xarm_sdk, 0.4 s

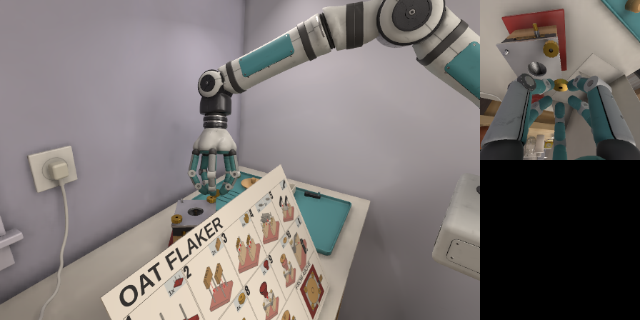R 600 329 957, -26 25 -93, -94 17 31, 31, tips 0 -28 147, 28 -5 147, 13 18 144, -13 17 144, -21 -7 144. Base. Camera 166 722 1259, 62 -70 -36, -73 -68 4
arm.set_servo_cartesian([599.5, 329.1, 957.0, 161.8, 10.9, -104.0])
arm.set_gripper_position(169)
arm.move_thumb(0.0, -28.2, 146.5)
arm.move_index(27.8, -5.4, 146.6)
arm.move_middle(13.1, 17.7, 144.1)
arm.move_ring(-12.7, 16.7, 144.2)
arm.move_little(-20.8, -6.7, 143.9)
base.move(0.0, 0.0, 0.0)

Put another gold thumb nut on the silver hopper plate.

arm.set_servo_cartesian([567.0, 368.4, 934.7, 160.6, 16.2, -93.0])
arm.set_gripper_position(152)
arm.move_thumb(0.0, -23.2, 144.1)
arm.move_index(21.4, -9.3, 144.9)
arm.move_middle(12.9, 17.7, 143.7)
arm.move_ring(-12.6, 16.4, 144.1)
arm.move_little(-20.5, -6.5, 143.8)
